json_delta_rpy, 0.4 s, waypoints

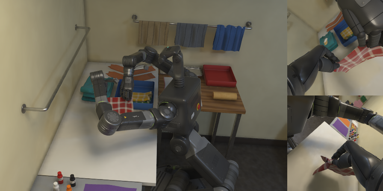R 311 123 212, 0 1 -100, -40 92 0, 0, tips 10 38 124, 18 49 125, 4 52 126, -13 48 121, -28 49 109. L 452 185 212, 0 0 -100, -40 92 0, 0, tips 16 -37 126, 23 -51 126, 5 -51 125, -13 -47 122, -27 -48 109. Base. Camera -393 1483 1246, 34 -76 -55, -90 -44 4

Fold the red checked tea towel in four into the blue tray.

{"right": {"position": {"x": -9.7, "y": -68.8, "z": 10.0}, "rotation": {"roll": -0.2, "pitch": 0.2, "yaw": 0.0}, "thumb": {"thumb_x": 8.1, "thumb_y": 23.4, "thumb_z": -9.4}, "index": {"index_x": 1.7, "index_y": -12.3, "index_z": -4.9}, "middle": {"middle_x": 0.7, "middle_y": -9.1, "middle_z": -4.5}, "ring": {"ring_x": 0.2, "ring_y": 0.2, "ring_z": 0.2}, "little": {"little_x": -0.2, "little_y": 0.2, "little_z": 0.0}}, "left": {"position": {"x": -8.6, "y": -70.2, "z": 10.1}, "rotation": {"roll": -0.1, "pitch": -0.1, "yaw": -0.4}, "thumb": {"thumb_x": 1.5, "thumb_y": -28.0, "thumb_z": -11.7}, "index": {"index_x": -3.7, "index_y": 14.2, "index_z": -5.8}, "middle": {"middle_x": 0.2, "middle_y": 5.6, "middle_z": -3.0}, "ring": {"ring_x": 0.0, "ring_y": -0.7, "ring_z": 0.0}, "little": {"little_x": -0.4, "little_y": -0.7, "little_z": 0.0}}, "base": {"forward": -0.2, "left": 0.0, "turn_left": 0.0}}
